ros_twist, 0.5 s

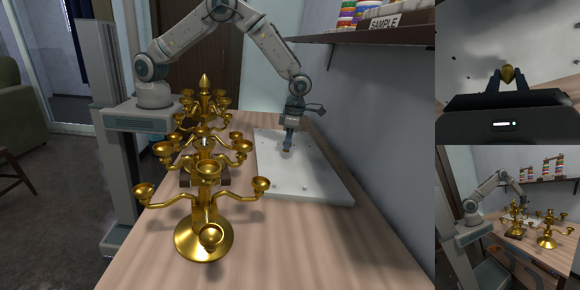R 631 -141 89, 0 0 -100, -26 -97 0, 31. Base. Camera 439 -885 439, -9 89 -45, 99 12 3

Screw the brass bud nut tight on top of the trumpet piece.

twist: {linear: {x: -0.141, y: -0.148, z: 0.153}, angular: {x: 0.01, y: 0.00, z: 0.99}}
gripper: {position: 0.000}
cmd_vel: {linear: {x: 0.000, y: 0.000}, angular: {z: 0.000}}
